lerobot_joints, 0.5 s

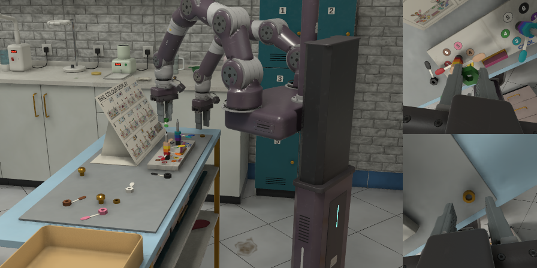R joints -3 57 22 68 0 33 -1, 539 -165 62, 1 0 -100, 7 -100 0, 44. L joints -6 18 43 82 -1 36 -4, 456 147 179, 0 1 -100, -19 -98 -1, 23. Torso joints 824. Base. Camera -841 1406 698, 63 -71 -31, -75 -66 -1
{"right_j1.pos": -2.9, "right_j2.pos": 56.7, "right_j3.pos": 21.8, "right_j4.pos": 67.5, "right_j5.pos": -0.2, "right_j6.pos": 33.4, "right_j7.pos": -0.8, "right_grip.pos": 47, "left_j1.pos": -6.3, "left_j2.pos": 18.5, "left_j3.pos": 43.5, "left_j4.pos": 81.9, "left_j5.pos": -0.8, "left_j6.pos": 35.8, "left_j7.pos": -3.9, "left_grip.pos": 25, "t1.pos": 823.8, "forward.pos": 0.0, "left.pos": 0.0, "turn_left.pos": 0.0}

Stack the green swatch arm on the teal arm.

{"right_j1.pos": -2.9, "right_j2.pos": 56.6, "right_j3.pos": 21.8, "right_j4.pos": 67.6, "right_j5.pos": -0.2, "right_j6.pos": 33.3, "right_j7.pos": -0.8, "right_grip.pos": 47, "left_j1.pos": -19.2, "left_j2.pos": 32.3, "left_j3.pos": 35.9, "left_j4.pos": 67.5, "left_j5.pos": -0.1, "left_j6.pos": 43.6, "left_j7.pos": -9.7, "left_grip.pos": 18, "t1.pos": 823.8, "forward.pos": 0.0, "left.pos": 0.0, "turn_left.pos": 0.0}
